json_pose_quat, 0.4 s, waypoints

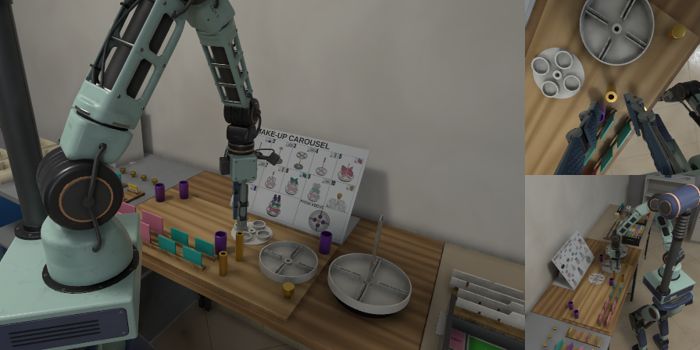R 338 254 149, 0 -1 -100, 0 -100 1, 42. Base. Camera 159 -562 639, 25 88 -40, 97 -26 5
{"arm": {"position": [0.338, 0.254, 0.149], "rotation": [0.003, 1.000, 0.002, 0.002], "gripper": 0.042}, "base": [0.000, 0.000, 0.000]}

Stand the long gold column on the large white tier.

{"arm": {"position": [0.341, 0.256, 0.095], "rotation": [0.003, 1.000, 0.003, 0.001]}}
